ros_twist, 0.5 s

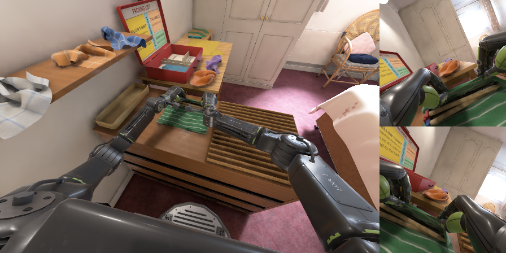R 684 62 760, 61 25 -75, 79 -8 61, 0, tips 14 42 125, 21 51 126, 4 49 126, -12 47 122, -27 49 109. L 697 183 760, 55 -34 -76, -79 8 -61, 0, tips 15 -43 123, 22 -54 125, 4 -54 123, -12 -50 122, -27 -52 109. Base. Head 12 50. Camera 98 17 1233, 63 13 -77, 21 -98 0

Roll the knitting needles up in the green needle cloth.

right_twist: {linear: {x: -0.027, y: 0.004, z: -0.028}, angular: {x: -0.03, y: -0.02, z: -0.01}}
right_gripper: {position: 0.000}
right_thumb: {thumb_x: 0.000, thumb_y: 0.000, thumb_z: 0.000}
right_index: {index_x: 0.000, index_y: 0.000, index_z: 0.000}
right_middle: {middle_x: 0.000, middle_y: 0.000, middle_z: 0.000}
right_ring: {ring_x: 0.000, ring_y: 0.000, ring_z: 0.000}
right_little: {little_x: 0.000, little_y: 0.000, little_z: 0.000}
left_twist: {linear: {x: -0.028, y: 0.003, z: -0.028}, angular: {x: 0.00, y: -0.02, z: 0.00}}
left_gripper: {position: 0.000}
left_thumb: {thumb_x: 0.000, thumb_y: 0.000, thumb_z: 0.000}
left_index: {index_x: 0.000, index_y: 0.000, index_z: 0.000}
left_middle: {middle_x: 0.000, middle_y: 0.000, middle_z: 0.000}
left_ring: {ring_x: 0.000, ring_y: 0.000, ring_z: 0.000}
left_little: {little_x: 0.000, little_y: 0.000, little_z: 0.000}
cmd_vel: {linear: {x: 0.000, y: 0.000}, angular: {z: 0.000}}
head: {pan: 0.00, tilt: 0.00}
